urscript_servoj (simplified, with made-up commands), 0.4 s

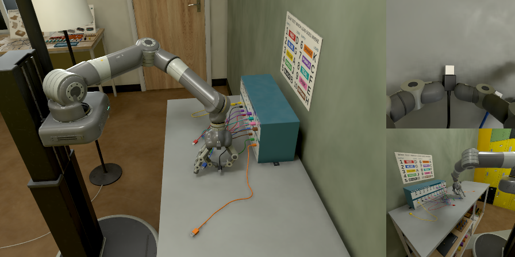R joints -50 85 -69 99 60 71 124, 613 -28 32, 0 -20 -98, -99 13 -3, 11, tips 0 -20 158, 30 97 176, 0 14 160, -30 100 174. Torso joints 892. Base. Camera 510 -1015 893, 0 83 -55, 100 -4 -5
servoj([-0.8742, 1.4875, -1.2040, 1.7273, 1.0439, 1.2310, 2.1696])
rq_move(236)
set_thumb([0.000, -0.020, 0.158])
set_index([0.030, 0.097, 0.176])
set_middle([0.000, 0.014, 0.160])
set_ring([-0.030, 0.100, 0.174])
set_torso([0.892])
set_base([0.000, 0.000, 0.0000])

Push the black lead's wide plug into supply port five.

servoj([-0.9477, 1.4660, -1.2804, 1.6903, 0.8531, 1.2929, 2.2379])
rq_move(255)
set_thumb([0.000, -0.011, 0.154])
set_index([0.030, 0.095, 0.176])
set_middle([0.000, 0.001, 0.153])
set_ring([-0.030, 0.095, 0.176])
set_base([0.000, 0.000, -0.0001])
